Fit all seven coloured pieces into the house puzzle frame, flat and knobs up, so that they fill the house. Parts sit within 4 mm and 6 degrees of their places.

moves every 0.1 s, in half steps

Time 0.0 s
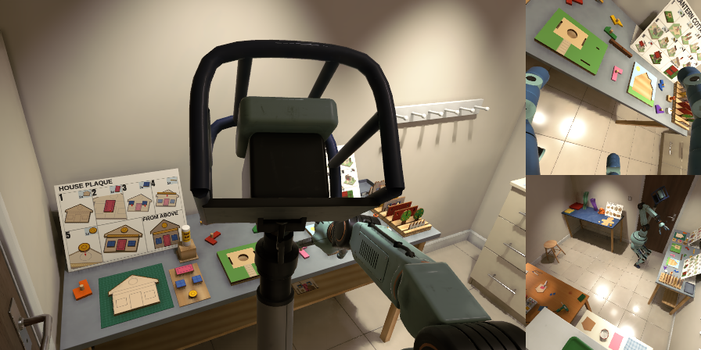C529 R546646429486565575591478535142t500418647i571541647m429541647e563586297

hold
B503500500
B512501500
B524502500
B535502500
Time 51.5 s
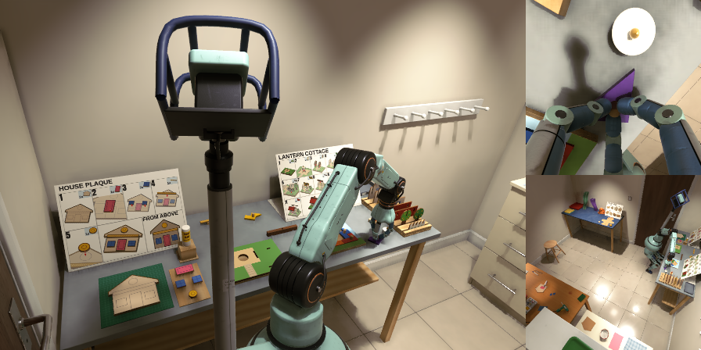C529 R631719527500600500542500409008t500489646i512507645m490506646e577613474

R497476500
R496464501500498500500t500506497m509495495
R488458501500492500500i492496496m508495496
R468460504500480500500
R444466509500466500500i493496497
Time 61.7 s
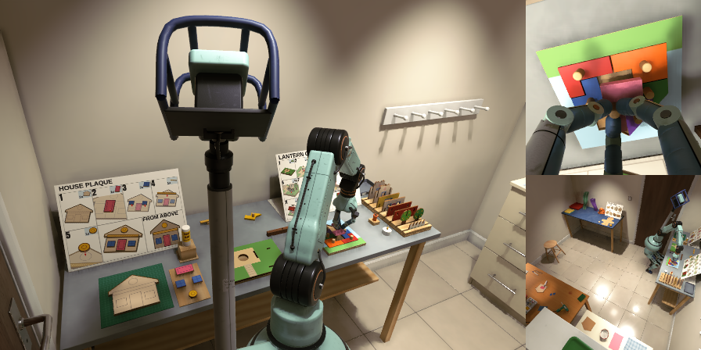C529 R591708528499600499404500528007t500490645i511506645m489506645e552596467

R503504500
hold
R500500500500500500500
hold
R501500502
R503508500
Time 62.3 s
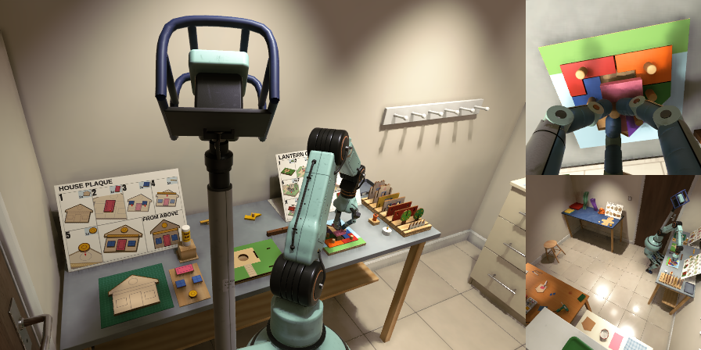C529 R591709528500600500403500525007t500490645i511506645m489506645e552596467

R506518501501500502500
R503522500
R500520500
R500518500
R500516500
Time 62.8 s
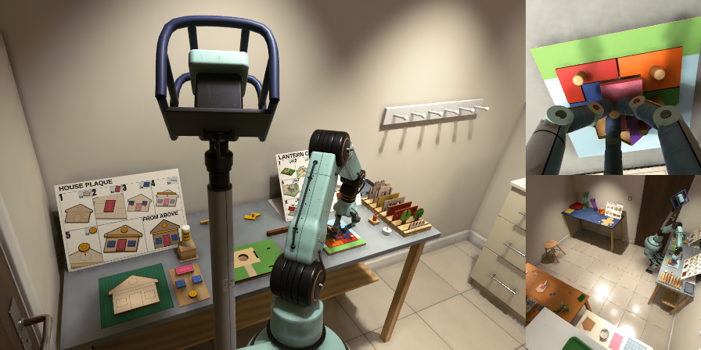C529 R592714528499600500403499525007t500490645i511506645m489506645e554598469

R500514500
R500512500
R499506498
R498502497
R499502498
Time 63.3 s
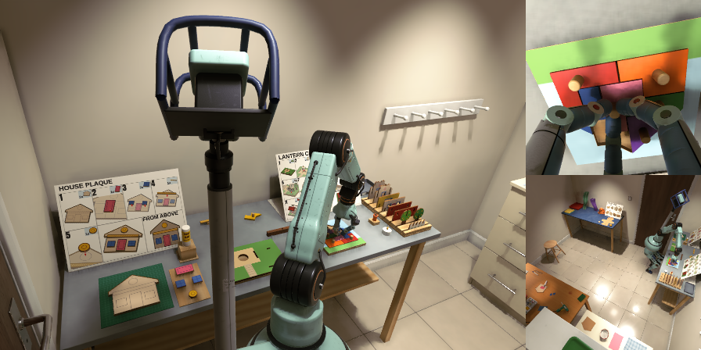C529 R592716527499600500403499525007t500490645i511506645m489506645e555599470

R500502500
R500502500
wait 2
Rt500503499i495498498m504497498
Rt500501500i500500501m501500500
Rt500498500i502501500m498501500
Rt500496500i504502500m497502500
Rt500491500i506504500m494504500
Rt500491500i506504500m493504500
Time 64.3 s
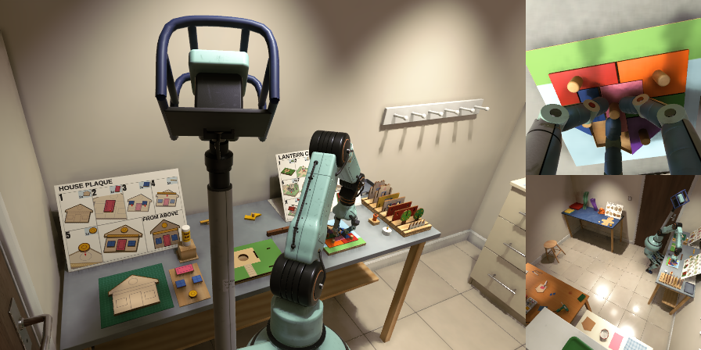C529 R592717527499600500403499525015t500485646i514508646m486508646e555599470

Rm496502501
Rt500498501i502501501m498501501
R500494500
R500484500
R498474501
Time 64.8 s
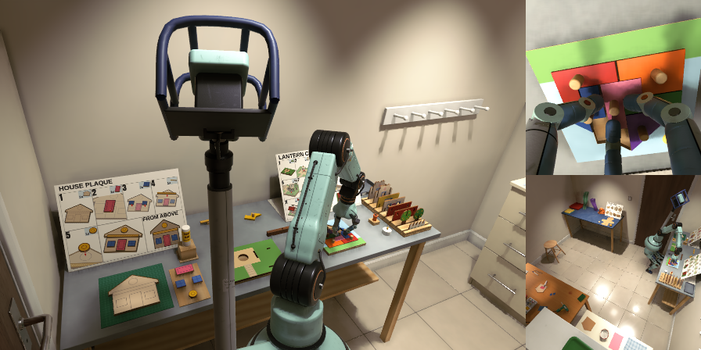C529 R591715527499600501403499525026t500479647i518510647m482510647e554598470

R494468502501502502500
R475466503506512498500
R452468508516524491500
R423468510529538486500
R399468508547548486500
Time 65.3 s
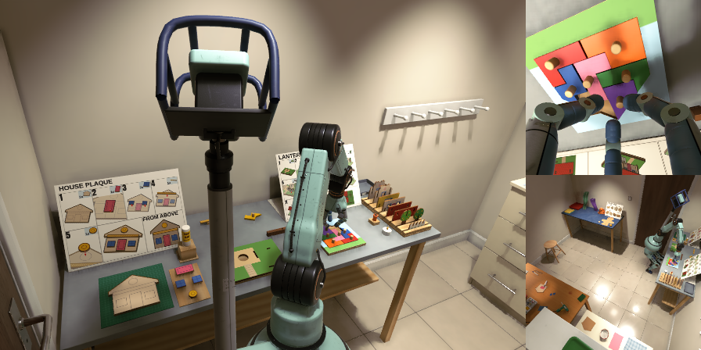C529 R579706530508598517411500545025t500480647i518510647m482510647e545590461

R387472509554552495500
R383480510552554509500
R385488513538554524500
R383496517523552535500
R382500522513550540500
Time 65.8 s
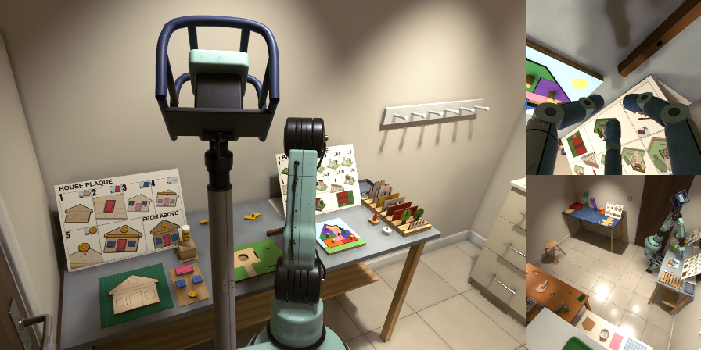C529 R547701534510589545447466578025t500480647i518510647m482510647e531582447

R381500528508552544500
R385504536498552544500
R385510543482554543500
R389520552465554533500
R391530561448556524500
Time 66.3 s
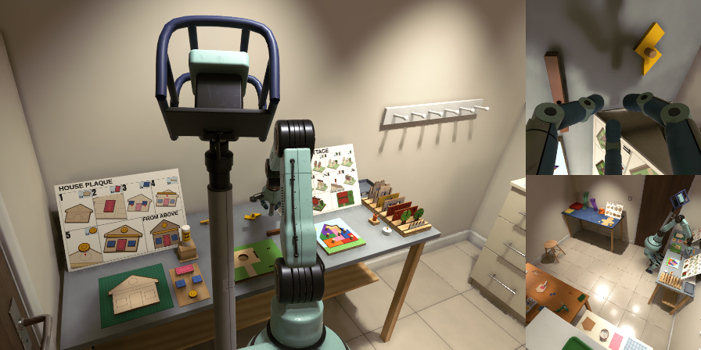C529 R516704544499596528505472596025t500480647i518510647m482510647e526587456

R406536562445554513500
R426536557455546506500
R448530544471534501500
R472518523488518501500
R489508508498508501500
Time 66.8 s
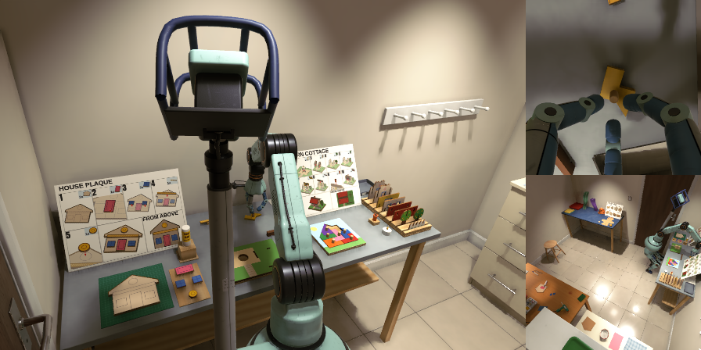C529 R500712555500600499537501593025t500480647i518510647m482510647e518607480

R498502504
hold
hold
hold
R499516498
R498532497
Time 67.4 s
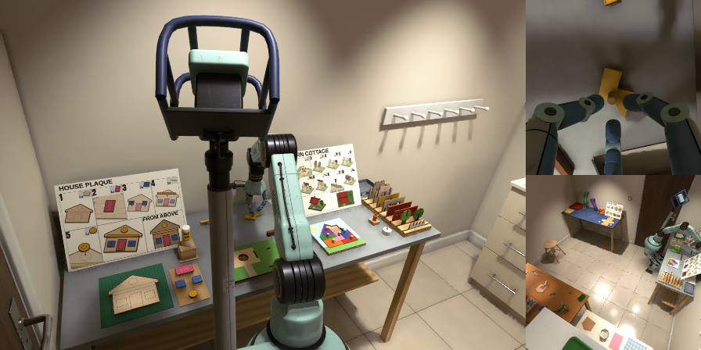C529 R500713555500600500538500593025t500480647i518510647m482510647e518608481

R496532498
R497522500
R500512500
hold
hold
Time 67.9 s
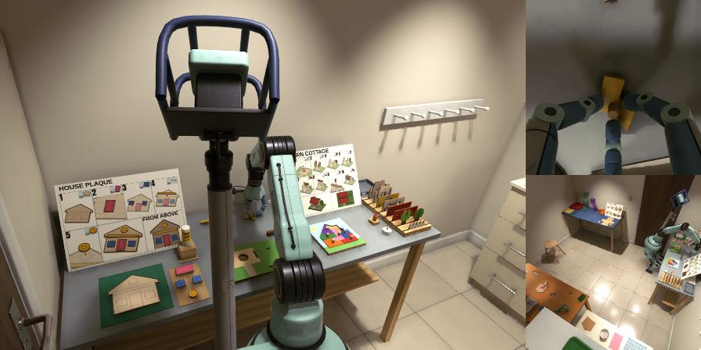C529 R500718554500600500538500593025t500480647i518510647m482510647e517610482

hold
Rt500506500i495497500m504498500
hold
Rt500506500i495497500m505498500
Rt500504500i495498500m505497500
Rt500502499i497499499m502499499
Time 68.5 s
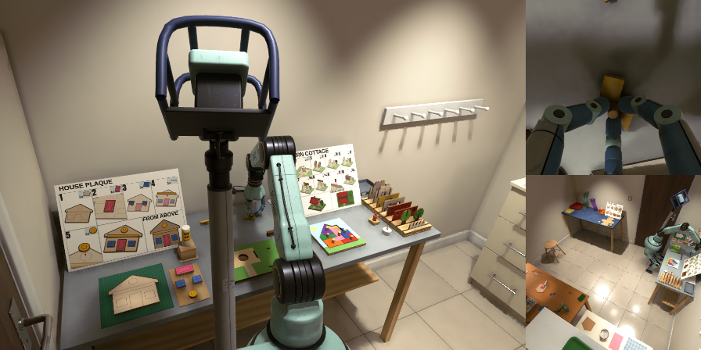C529 R500718554500600500538500593012t500487647i512507647m487508647e517609482

Rt500506498i493496497m506496497
R500494500t500501500i499499500m502499500
R500480500i499499500m500499500
R500464500t500503498i495497497m504498498
R500450500t500506497i492496496m507496496
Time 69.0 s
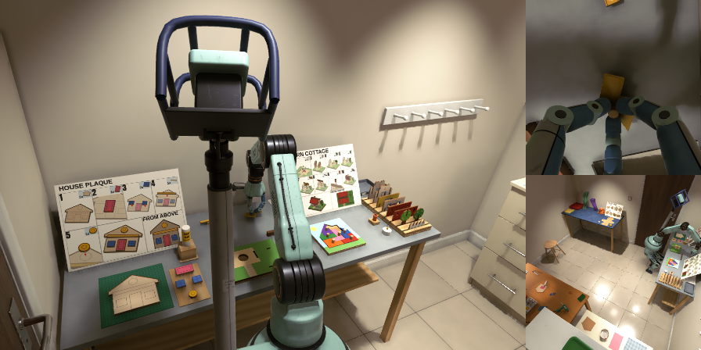C529 R500713554500600500538500593008t500488646i510506646m488507646e517608481

R500456500t500504498i495497497m505497498
R500480497i496498498m504498498
R500496500
hold
Rm503498498
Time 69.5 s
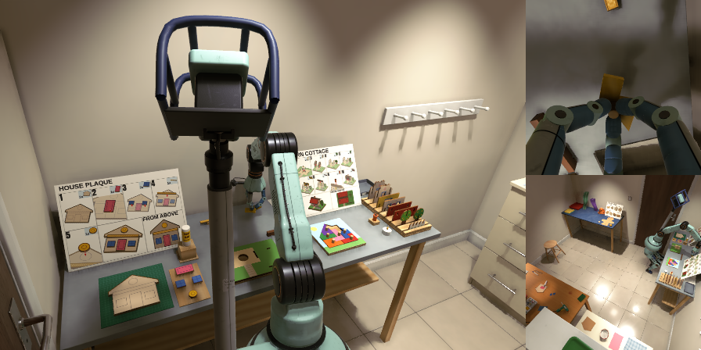C529 R500708555500600500538500593008t500489646i510506646m489507646e518606479

R502496496500498500500t500502498
R504488492500494500500
R515480477500484500500
R530476456500468500500t500506497i493496496m507496496
R554478442500450500500t500509496i489494494m511494494
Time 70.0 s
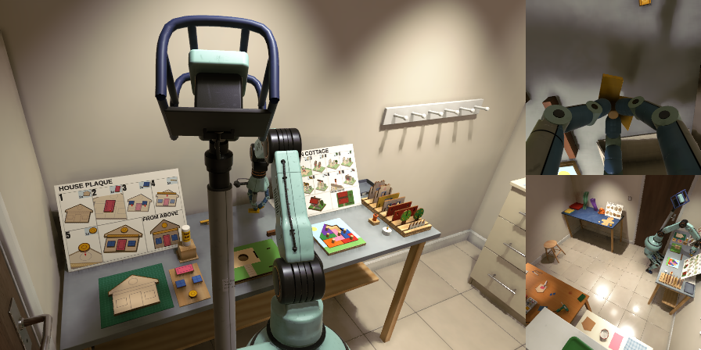C529 R505704548500600500520500598007t500489645i510506646m489506645e520600474

R576488439500438500500i488494493m512493493
R596498444500430500500t500509496
R606500459499428498500
R613500471499426498500t500508496
R614500483499426498500i489494494m511494494
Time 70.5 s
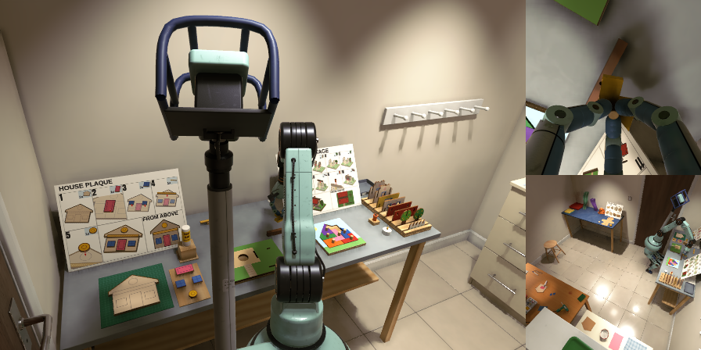C529 R533703536499600500455499589006t500489645i509506646m489506645e529591464

R616500492499428498500
R618500498499428498500t500507497i490495495m510494495
R616502506499426498500
R616504512499426498500
R618510515500426497500t500506497i491495495m509495495
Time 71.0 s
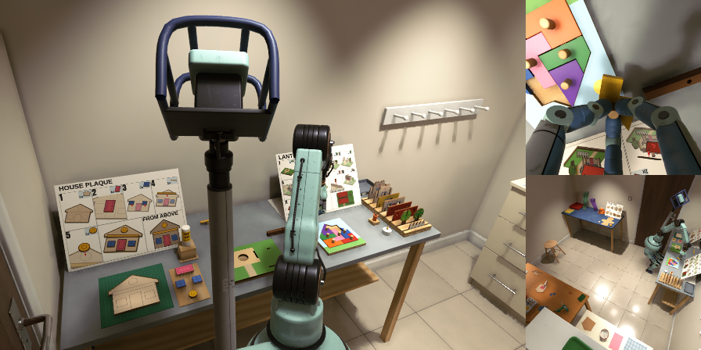C529 R562703536499600499411500545007t500489646i509506646m489506646e540593467

R616514519502428499500t500505498i492496496m508496496
R604518520500434500500t500504498i493497496m506496496
R587520520502444499500i494497497m506497497
R562518516500458497500t500503498i495498497m505497497
R534512509500478497500
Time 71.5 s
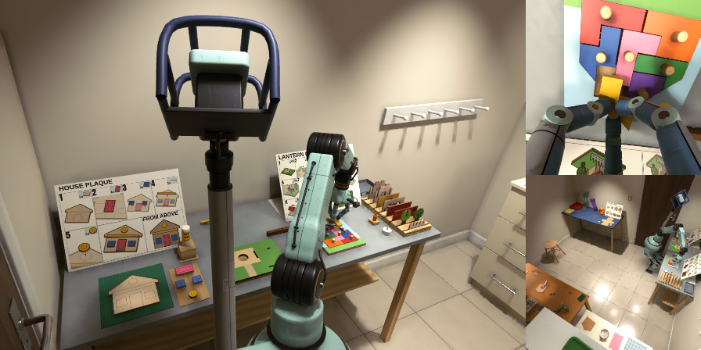C529 R588708542500600499401500489007t500489646i510506646m489506646e553602474

R515506504502490499500
Rt500505498i492497496m508496496
Rt500507497i490495495m510494495
Rt500508496i489495494m511494494
hold
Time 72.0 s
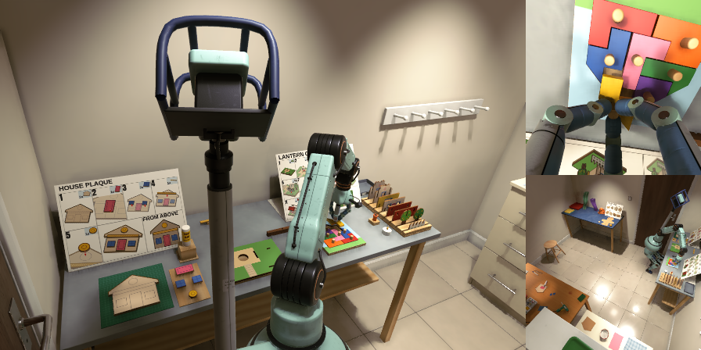C529 R589709542500600500401500487007t500489646i509506646m489506646e554603475

R500506500500502500500t500507497i491496495m509495495
R500514500t500506497
R500520500501502502500
R500520500
R500518500t500505498i492496496m508495496
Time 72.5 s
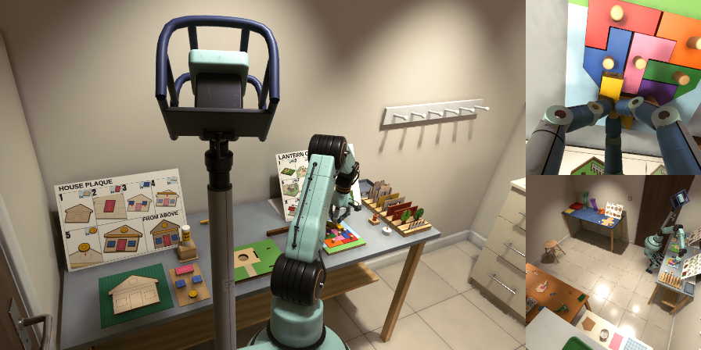C529 R589713542499600500401499488007t500489646i509506646m489506646e554604476

R500516500
R500510500i492497496
R499504498i493497496m508496496
R499504498t500504498i493497497m507496497
R500508500i494498497m506497497
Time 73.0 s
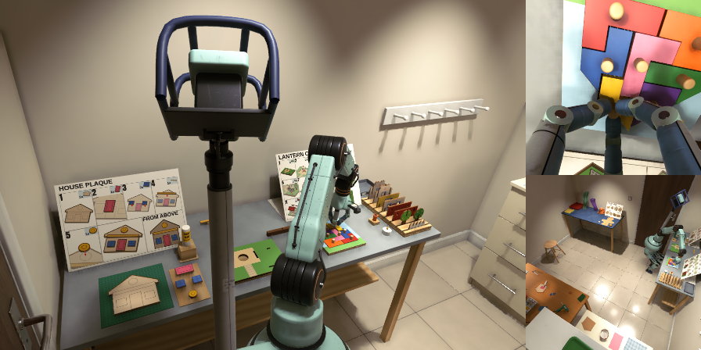C529 R589716542499600500401499488007t500489646i510506646m489506646e555605477

R500510500
R501506502t500503498i495498497
Rm505497497
R500502500t500503499i495498498
Rt500505498i493497497m507496496
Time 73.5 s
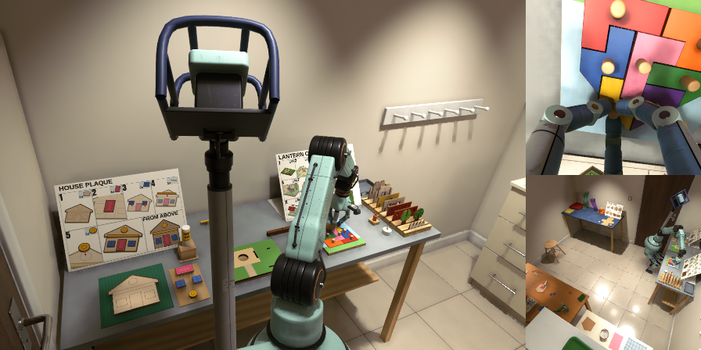C529 R589717542499600500401499488008t500489646i510506646m489506646e555606477

R500502500t500507497i491496495m510495494
Rm510495495
Rt500505498i492496496m509495496
Rm508496496
Rt500502499i496498498m504498498
Rt500500499i499500500m500500499
Rt500498500i502501500m498501500
Rt500496500i504502500m497502500
Rt500492500i507504500m494504500
Rt500492500i507504500m494504500
Rt500495501m497502501
Ri503501501
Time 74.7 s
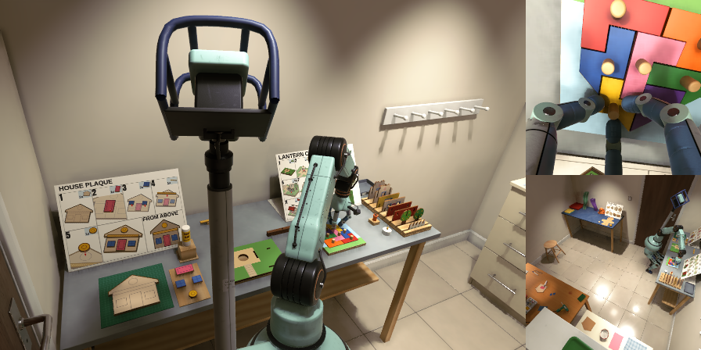C529 R589717542499600500401499488024t500480646i517510646m482511646e555606477

R500494500m500500501
R500484500
R500482500502500499500
R500488500503500498500
R498486497508500491500
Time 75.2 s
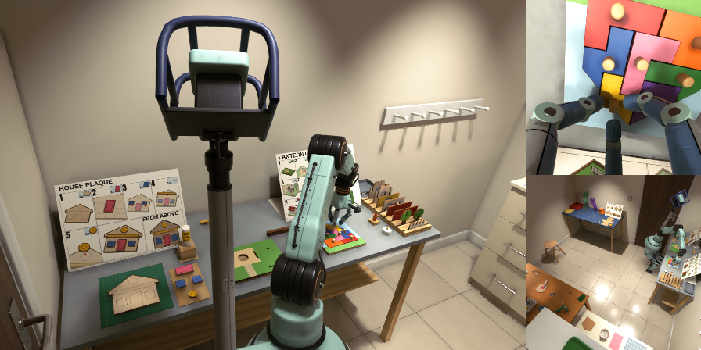C529 R589714542500600501401500488025t500480647i518510647m482511647e554604476

R498476494518498484500
R494460489529496479500
R494448485539496471500
R491440482543496468500
R491436477545494470500
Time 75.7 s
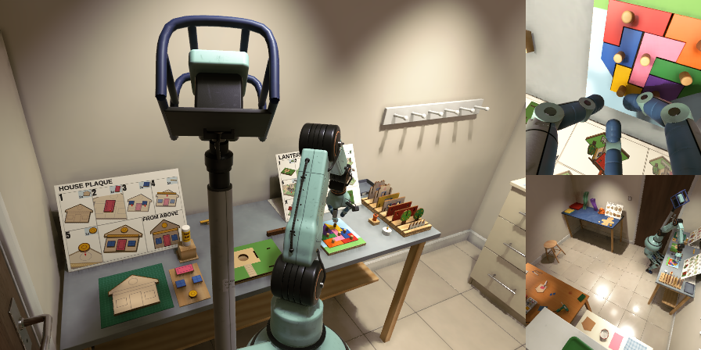C529 R588702540521593530404525489025t500480647i518510647m482511647e544589460

R489434476544494472500
R488434474542494476500
R488434474541496477500
R493438473537496483500
R493446478531496485500
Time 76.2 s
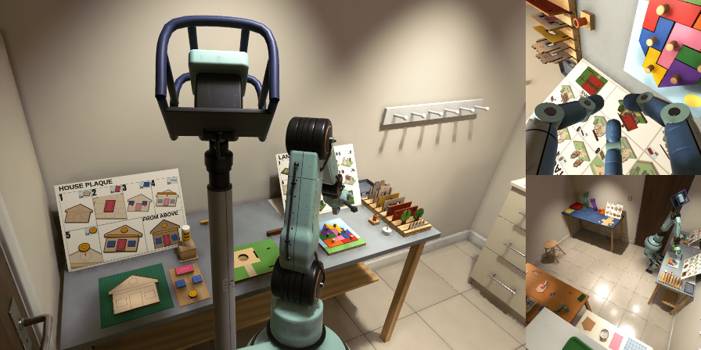C529 R586685534535570562411546498025t500480647i518510647m482511647e533579439

R493458483523498491500
R496472488515500494500
R500486493508500497500
R500494497
R500498500
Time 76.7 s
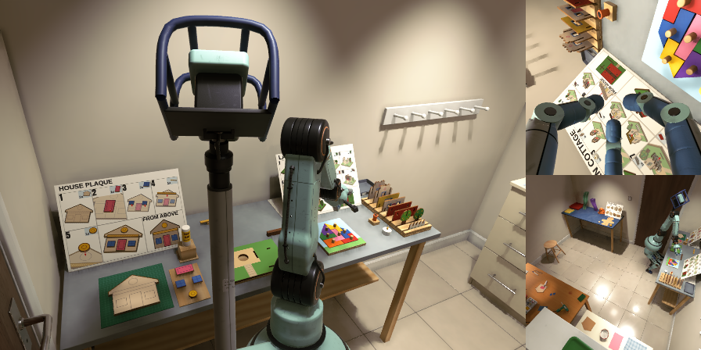C529 R585676531538557573415552504025t500480647i518510647m482511647e530577432

hold
hold
hold
hold
hold
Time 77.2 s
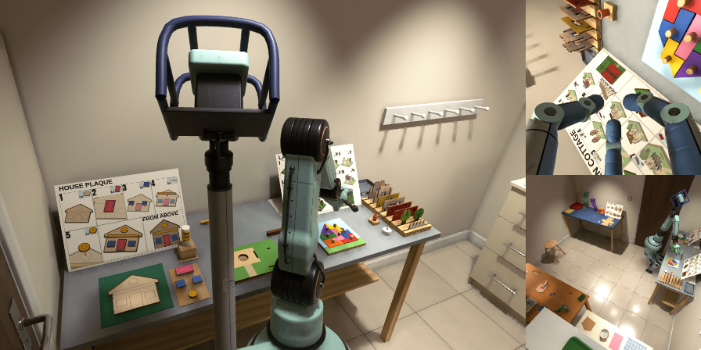C529 R585676531538557573415552504025t500480647i518510647m482511647e530577432

hold
hold
hold
hold
hold
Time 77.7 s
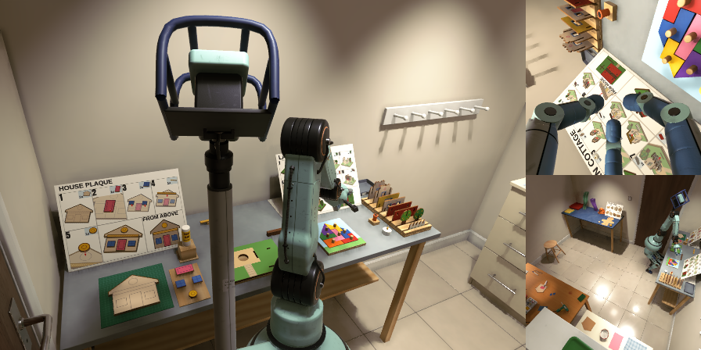C529 R585676531538557573415552504025t500480647i518510647m482511647e530577432

done
